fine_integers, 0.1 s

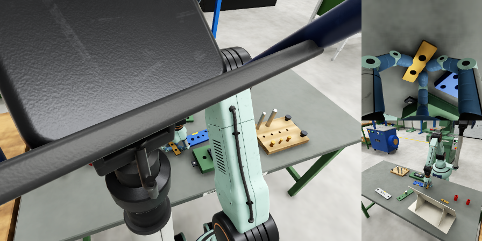R 398 26 1, 1 0 -100, 17 -99 0, 22, tips 0 -25 133, 11 10 130, -13 11 130. Base. Camera -119 211 759, 64 -25 -73, -33 -94 3
39793,2600,77,-31289,-2673,-118,2232,0,-2525,13274,1135,1010,13045,-1328,1068,13003,0,0,0

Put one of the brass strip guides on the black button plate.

39610,2472,1477,-31283,-2665,-117,722,0,-1545,12797,935,110,12745,-1228,368,12803,-4,7,0
